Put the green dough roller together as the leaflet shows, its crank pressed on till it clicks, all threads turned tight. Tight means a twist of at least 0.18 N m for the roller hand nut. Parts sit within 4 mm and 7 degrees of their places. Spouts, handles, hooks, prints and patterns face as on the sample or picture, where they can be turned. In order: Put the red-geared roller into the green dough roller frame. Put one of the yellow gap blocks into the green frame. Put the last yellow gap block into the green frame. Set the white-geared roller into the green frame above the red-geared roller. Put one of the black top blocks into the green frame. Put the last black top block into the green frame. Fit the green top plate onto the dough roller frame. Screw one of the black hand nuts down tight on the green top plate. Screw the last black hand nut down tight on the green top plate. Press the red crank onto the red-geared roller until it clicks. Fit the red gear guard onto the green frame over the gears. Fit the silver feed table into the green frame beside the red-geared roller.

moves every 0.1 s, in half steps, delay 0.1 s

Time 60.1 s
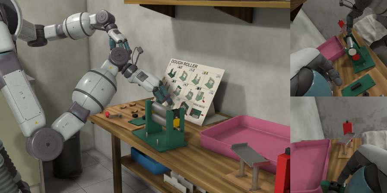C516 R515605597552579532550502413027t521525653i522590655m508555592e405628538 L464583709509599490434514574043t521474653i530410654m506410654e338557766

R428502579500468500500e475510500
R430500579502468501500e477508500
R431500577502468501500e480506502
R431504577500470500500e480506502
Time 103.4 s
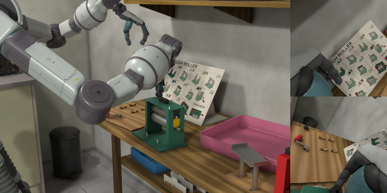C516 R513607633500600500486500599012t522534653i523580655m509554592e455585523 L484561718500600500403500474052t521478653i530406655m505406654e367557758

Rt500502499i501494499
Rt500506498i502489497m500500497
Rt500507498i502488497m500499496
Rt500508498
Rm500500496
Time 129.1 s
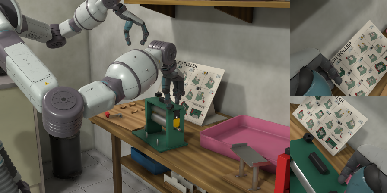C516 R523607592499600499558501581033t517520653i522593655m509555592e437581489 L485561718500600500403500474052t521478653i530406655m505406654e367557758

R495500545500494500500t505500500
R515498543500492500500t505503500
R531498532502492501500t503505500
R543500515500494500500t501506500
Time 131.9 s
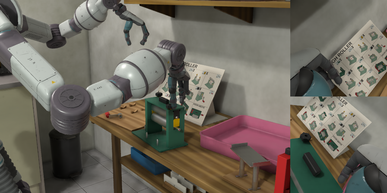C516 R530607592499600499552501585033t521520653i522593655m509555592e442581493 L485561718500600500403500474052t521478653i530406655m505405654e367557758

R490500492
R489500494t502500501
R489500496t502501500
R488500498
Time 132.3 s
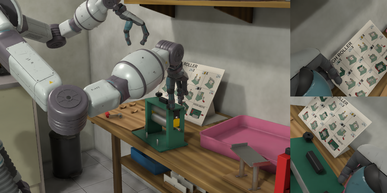C516 R529607590499600499552501585033t521520654i522593655m509555592e440580491 L485561718500600500403500474052t521478653i530406655m505406654e367557758

R488500498
R487500500t502501500
R487500502
R486500504
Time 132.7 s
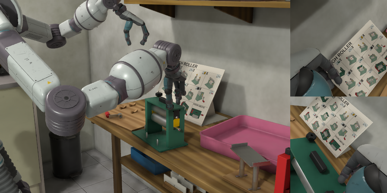C516 R526607590499600499552501585032t521521654i522593655m509555592e439580490 L485561718500600500403500474052t521478653i530406655m505405654e367557758

R488500504t503502500
R488500504t503502499
R489500507t503503499
R490500509
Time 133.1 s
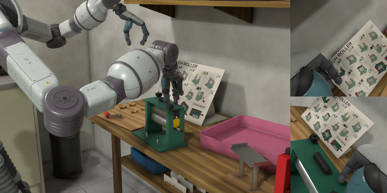C516 R524607591499600499552501585032t521521653i522593655m509555592e438580488 L485561718500600500403500474052t521478653i530406655m505406654e367557758

R490500511
R490500511
R493500513t503504500
R495500513t503505500
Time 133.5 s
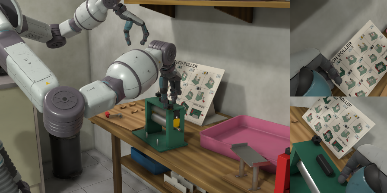C516 R522607592499600499552501585033t522520653i522593655m509555592e438581489 L485561718500600500403500474052t521478653i530406655m505405654e367557758

R497500514t502506500
R503500499
Rt499506500
hold
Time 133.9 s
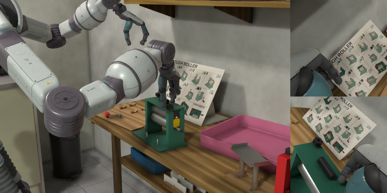C516 R521607593499600499552502585029t526524653i522593655m509555592e438581489 L484561718500600500403500474052t521478653i530406655m505405654e367557758

R503502497t496503500
Rt495502500
Rt494501500
R501502496500494500500t493501499
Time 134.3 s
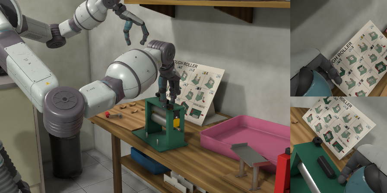C516 R521607593499600499552501585028t526525654i522593655m509555592e438581489 L484561718500600500403500474052t521478653i530406655m505406654e367557758

R489504488501480498500t493500499
R482504479501468498500t493500499
R494504475501464498500
R510500478500462500500t500498500
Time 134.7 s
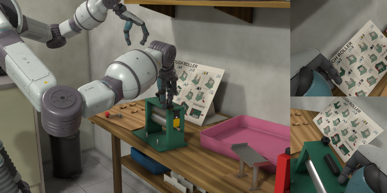C516 R519607590500600499536501593028t518525653i522593655m509555592e437579486 L485561718500600500403500474052t521478653i530406655m505406654e367557758

R522498485500462500500t502499501
R522498493500466500500t503499501
R513500498500480500500
R504500499
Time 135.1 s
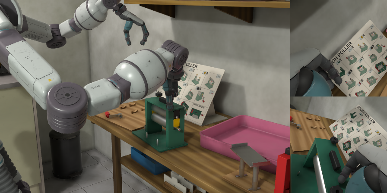C516 R523607588500600499514501599029t520524653i522593655m509555592e440578489 L485561718500600500403500474052t521478653i530406655m505406654e367557758

hold
hold
hold
hold
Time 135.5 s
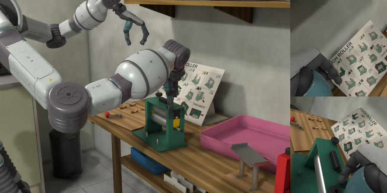C516 R523607588500600499514501599029t521524654i522593655m509555592e441578490 L484561718500600500403500474052t521478653i530406655m505406654e367557758

hold
R501502498
R501500498
hold
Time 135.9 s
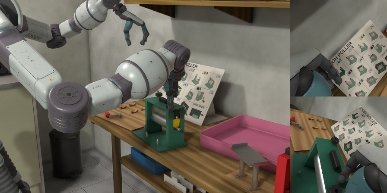C516 R523607587500600499514501599029t521524654i522593655m509555592e441578490 L485561718500600500403500474052t521478653i530406655m505406654e367557758

hold
Rt500502500i500499500
Rt500505500i500495500
R500502500t500506500
Rt500506500i501494500
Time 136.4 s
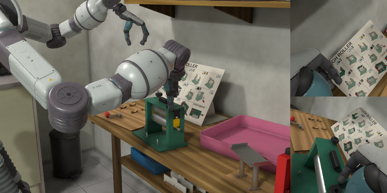C516 R523607587500600499514501599025t521527654i522590655m509555592e441578490 L485561718500600500403500474052t521478653i530406655m505406654e367557758

Rt500505500i501494500
Rt500505500i501494500
Rt500505500i500495500
Rt500505500i500495500
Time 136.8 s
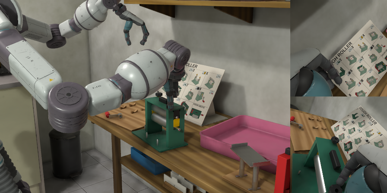C516 R523607587500600499514501599016t521533654i523583655m509555592e441578490 L485561718500600500403500474052t521478653i530406655m505406654e367557758

Rt500500499i500495500
Rt501505499i501495499
Rt501512497i502488497m500500497
Rt502520495i503483495m500499496
Rt502520494i503482494
Rt502522494i503480494m500500496
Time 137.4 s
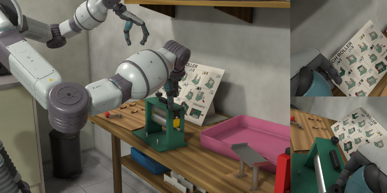C516 R523607587500600499514501599011t521536653i523580655m509554589e441578490 L485561718500600500403500474052t521478653i530406655m505406654e367557758

Ri503479494m500500496
R497500501m500500496
Rt503521494m500500496
Rm500500496
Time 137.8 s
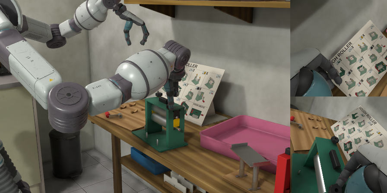C516 R523607587500600499514501599010t520536653i523579655m509554584e441578490 L485561718500600500403500474052t521478653i530406655m505406654e367557758

R500502500
R500502500500512500500t504521494i503480493m500500497
R498502499499528502500
R497502501499538502500t505521494m500501498
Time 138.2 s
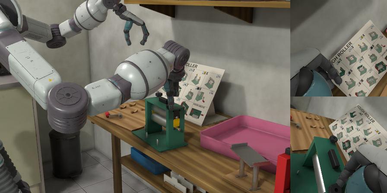C516 R523608587500600499520501598009t519537653i523578655m509554581e441578490 L485561718500600500403500474052t521478653i530406655m505406654e367557758

R497502501500540500500
R497502501500540500500
R497502501500540500500
R499502502500542500500
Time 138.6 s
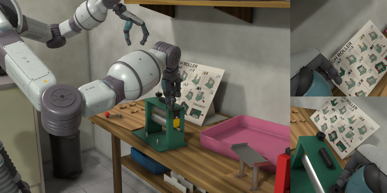C516 R523608587499600499546501589009t518536653i523577654m509555579e437579486 L485561718500600500403500474052t521478653i530406655m505406654e367557758

R499502502500542500500t508521494i503482494m500501499
R499502502500542500500
R499502502500542500500
R499502502500542500500
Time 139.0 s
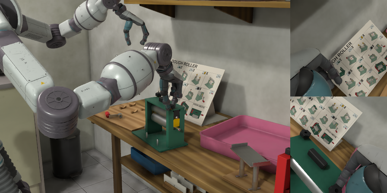C516 R523608587499600499570502571010t518536653i524577654m509556579e435580485 L484561718500600500403500474052t521478653i530406655m505406654e367557758

R499502502500540500500
R501502503498540499500t510522494i502483495
R501502503498542499500
R501502503500544500500
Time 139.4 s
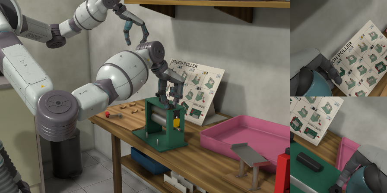C516 R523608587498600499589502546010t517536653i524577654m509556578e434584487 L484561718500600500403500474052t521478653i530406655m505406654e367557758

R501502503500542500500
R501502503498542499500t512523494i502484495
R501502503498542499500
R501502503498544499500t515523494
